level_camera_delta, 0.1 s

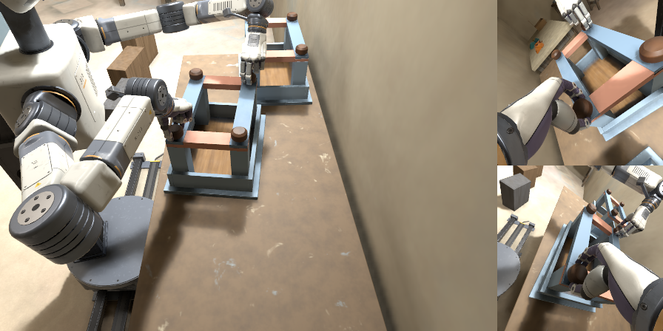R -211 606 702, 0 100 1, 24 -1 97, 40, tips 16 19 124, 24 74 125, 6 74 125, -10 43 56, -22 41 51. L -4 605 974, 0 100 0, 21 0 98, 40, tips 16 -19 124, 24 -73 125, 6 -74 126, -10 -43 56, -22 -42 51. Camera 821, -1 73 68, 100 1 0

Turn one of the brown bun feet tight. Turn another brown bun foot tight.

R501500500499471500505t500496500i500503500m500504500r501499500l501500500 L500500501500471500504t501503500i500496500m500497500r500500500l501500500
